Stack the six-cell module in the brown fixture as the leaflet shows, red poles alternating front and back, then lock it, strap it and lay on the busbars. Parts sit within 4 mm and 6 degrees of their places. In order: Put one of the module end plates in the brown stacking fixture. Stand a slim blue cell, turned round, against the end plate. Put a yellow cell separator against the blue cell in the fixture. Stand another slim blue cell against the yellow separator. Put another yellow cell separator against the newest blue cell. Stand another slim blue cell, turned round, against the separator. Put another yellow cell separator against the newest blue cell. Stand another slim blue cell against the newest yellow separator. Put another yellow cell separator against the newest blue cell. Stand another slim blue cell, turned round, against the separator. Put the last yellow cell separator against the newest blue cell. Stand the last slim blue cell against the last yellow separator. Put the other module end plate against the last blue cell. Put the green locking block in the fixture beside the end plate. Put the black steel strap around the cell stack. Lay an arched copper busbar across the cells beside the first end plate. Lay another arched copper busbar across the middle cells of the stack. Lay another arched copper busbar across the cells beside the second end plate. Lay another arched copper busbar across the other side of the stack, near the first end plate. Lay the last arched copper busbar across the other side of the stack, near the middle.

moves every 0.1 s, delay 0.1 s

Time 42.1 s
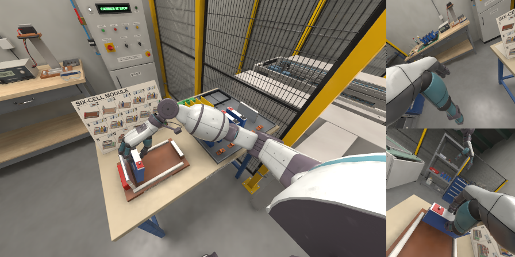C546 R438620323470593480422464449021t521537653i530578654m506579655e577614333 L342571247500600500574500433119t521513652i530370654m506370654e377495116 E472546

R497510498
R496512496500500502500
R495510496
R495507496
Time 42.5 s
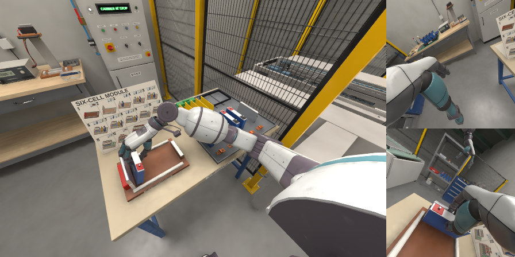C546 R437624322469593480422463449021t521537653i530578654m506579655e577617331 L342571247500600500574500433119t521513652i530370654m506370654e377495116 E472546

R497503498
R499503499
R500501500
R501501500
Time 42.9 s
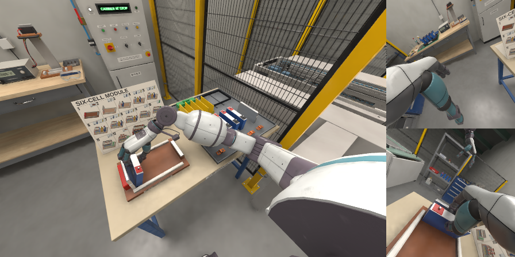C546 R435627321468593480423463449021t521537653i530578654m506579655e576618330 L342571247500600500574500433119t521513652i530370654m506370654e377495116 E472546

hold
hold
R501499500
hold
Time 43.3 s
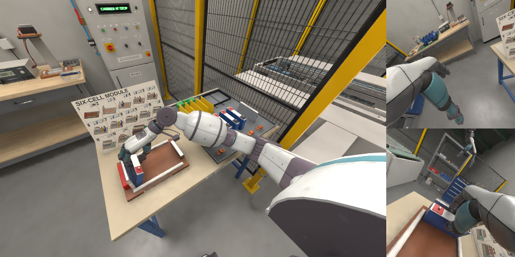C546 R435628321468593480423463449021t521537653i530578654m506579655e576618330 L342571247500600500574500433119t521513652i530370654m506370654e377495116 E472546

hold
R500501500t500513496i500492497m500495498
Rt501500500i500499500m500499500
Rt500499500i500501500m500501500
hold
